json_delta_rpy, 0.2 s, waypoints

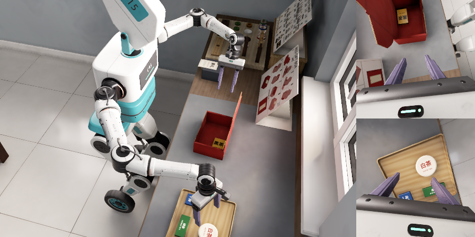R 569 -456 74, 11 -6 -99, -46 -89 0, 102. L 480 216 160, -1 -42 -91, -100 2 0, 60. Base. Camera 629 -1070 1298, -20 65 -74, 95 32 2

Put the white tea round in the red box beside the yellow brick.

{"right": {"position": {"x": 19.5, "y": -40.0, "z": -9.4}, "rotation": {"roll": -0.7, "pitch": -0.4, "yaw": -3.4}}, "left": {"position": {"x": -0.5, "y": -0.6, "z": 0.8}}}
